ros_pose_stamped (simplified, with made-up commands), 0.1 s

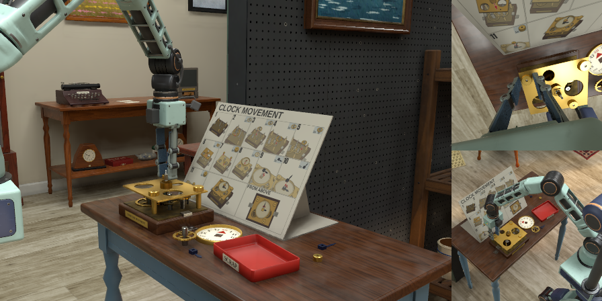R 525 258 103, 0 1 -100, 11 -99 -1, 33. Base. Camera -32 -847 395, 55 81 -19, 83 -56 1
pose: {position: {x: 0.5249, y: 0.2575, z: 0.1033}, orientation: {x: -0.999, y: -0.054, z: -0.002, w: 0.004}}
gripper: {position: 0.0334}
base: {forward: 0.0000, left: 0.0000, turn_left: 0.000}

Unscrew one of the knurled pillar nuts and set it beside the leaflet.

pose: {position: {x: 0.5249, y: 0.2575, z: 0.1033}, orientation: {x: -0.981, y: 0.193, z: -0.003, w: 0.003}}
base: {forward: -0.0001, left: 0.0000, turn_left: 0.000}
